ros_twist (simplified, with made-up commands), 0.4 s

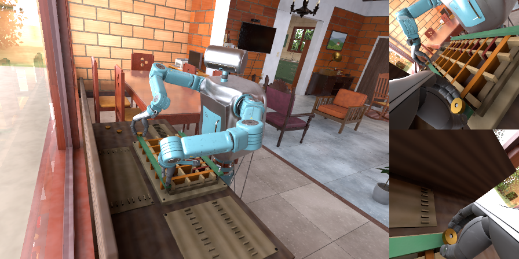R 546 -74 71, 1 0 -100, 75 -67 1, 33, tips 15 21 124, 23 70 126, 7 69 125. L 545 340 71, 0 -3 -100, 21 98 -3, 32, tips 15 -24 124, 24 -70 125, 6 -70 125. Base. Camera 815 962 586, -46 -79 -40, -88 45 13

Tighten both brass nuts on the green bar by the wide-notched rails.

right_twist: {linear: {x: -0.001, y: 0.001, z: -0.001}, angular: {x: -0.02, y: 0.01, z: 1.90}}
right_gripper: {position: 0.034}
right_thumb: {thumb_x: 0.001, thumb_y: 0.004, thumb_z: 0.000}
right_index: {index_x: 0.000, index_y: 0.000, index_z: 0.000}
right_middle: {middle_x: 0.000, middle_y: 0.000, middle_z: 0.000}
left_twist: {linear: {x: -0.005, y: 0.001, z: -0.001}, angular: {x: 0.03, y: 0.08, z: 1.91}}
left_gripper: {position: 0.034}
left_thumb: {thumb_x: 0.000, thumb_y: 0.000, thumb_z: 0.000}
left_index: {index_x: 0.000, index_y: 0.000, index_z: 0.000}
left_middle: {middle_x: 0.000, middle_y: 0.000, middle_z: 0.000}
cmd_vel: {linear: {x: 0.000, y: 0.000}, angular: {z: 0.000}}
